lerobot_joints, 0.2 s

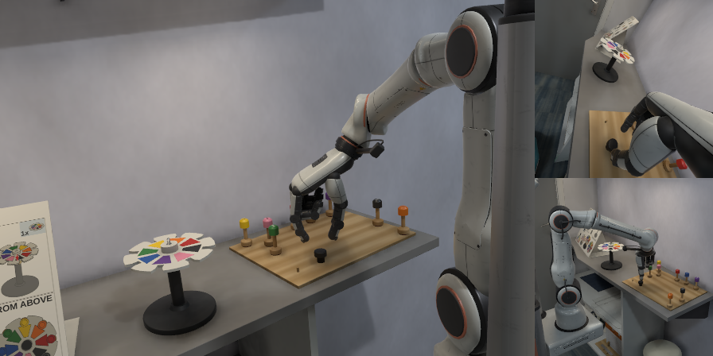R joints 23 -6 119 19 77 -117, 485 -33 80, 1 0 -100, 57 82 0, 24, tips 22 35 177, 22 98 178, 9 62 105, -14 57 94, -30 56 84. Torso joints 375. Base. Camera -257 548 469, 82 -51 -26, -55 -83 -10
{"j1.pos": 23.1, "j2.pos": -6.2, "j3.pos": 118.6, "j4.pos": 19.2, "j5.pos": 76.8, "j6.pos": -117.4, "grip.pos": 18, "thumb_x.pos": 21.6, "thumb_y.pos": 34.6, "thumb_z.pos": 176.9, "index_x.pos": 21.9, "index_y.pos": 97.9, "index_z.pos": 178.4, "middle_x.pos": 9.1, "middle_y.pos": 62.0, "middle_z.pos": 105.0, "ring_x.pos": -13.8, "ring_y.pos": 57.3, "ring_z.pos": 94.2, "little_x.pos": -30.3, "little_y.pos": 55.7, "little_z.pos": 84.2, "t1.pos": 374.9, "forward.pos": 0.0, "left.pos": 0.0, "turn_left.pos": 0.0}

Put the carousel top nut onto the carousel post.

{"j1.pos": 23.1, "j2.pos": -5.0, "j3.pos": 118.1, "j4.pos": 18.1, "j5.pos": 77.4, "j6.pos": -118.4, "grip.pos": 17, "thumb_x.pos": 21.6, "thumb_y.pos": 35.0, "thumb_z.pos": 176.3, "index_x.pos": 21.7, "index_y.pos": 97.8, "index_z.pos": 178.4, "middle_x.pos": 9.0, "middle_y.pos": 62.0, "middle_z.pos": 104.5, "ring_x.pos": -13.8, "ring_y.pos": 57.3, "ring_z.pos": 94.5, "little_x.pos": -30.0, "little_y.pos": 55.8, "little_z.pos": 84.1, "t1.pos": 374.9, "forward.pos": 0.0, "left.pos": 0.2, "turn_left.pos": 0.0}
